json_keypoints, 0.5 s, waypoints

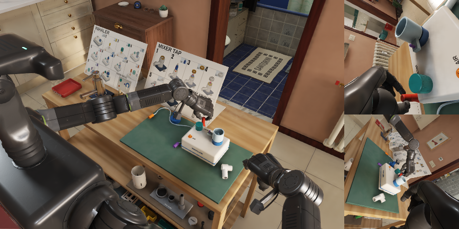R 433 -359 202, 34 11 -93, 39 88 25, 37, tips 15 11 125, 15 82 125, 7 43 74, -10 40 66, -22 39 60. L 675 -31 91, 37 15 -92, -38 93 0, 5, tips 15 -32 124, 16 -59 125, 6 -44 74, -10 -40 66, -21 -39 59. Base. Camera -96 -452 883, 59 46 -66, 61 -79 -1
{"right": {"points": [392.4, -372.5, 313.6, 422.2, -384.5, 194.5, 444.7, -333.9, 208.8], "thumb": [14.8, 10.7, 124.5], "index": [15.5, 82.4, 125.4], "middle": [6.6, 43.2, 73.8], "ring": [-9.8, 40.0, 66.0], "little": [-21.5, 38.7, 59.9]}, "left": {"points": [631.0, -48.8, 201.1, 670.8, -19.7, 91.0, 680.0, -42.5, 91.1], "thumb": [15.2, -32.0, 124.1], "index": [15.8, -59.4, 125.1], "middle": [6.1, -43.7, 73.7], "ring": [-9.8, -40.1, 65.5], "little": [-21.4, -39.4, 59.2]}, "base": [0.0, 0.0, 0.000]}

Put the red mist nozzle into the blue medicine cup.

{"right": {"points": [392.2, -372.4, 313.8, 422.0, -384.6, 194.7, 444.6, -333.7, 209.0], "thumb": [14.5, 10.7, 124.6], "index": [15.5, 82.5, 125.4], "middle": [6.7, 43.6, 73.2], "ring": [-9.9, 40.0, 66.0], "little": [-21.3, 38.6, 59.9]}, "left": {"points": [605.4, -73.7, 303.4, 649.8, -55.4, 192.9, 653.6, -75.5, 193.0], "thumb": [15.9, -39.9, 121.5], "index": [16.6, -52.9, 122.9], "middle": [6.1, -43.8, 68.5], "ring": [-9.8, -40.1, 60.3], "little": [-20.9, -39.4, 54.6]}, "base": [0.0, 0.2, 0.000]}
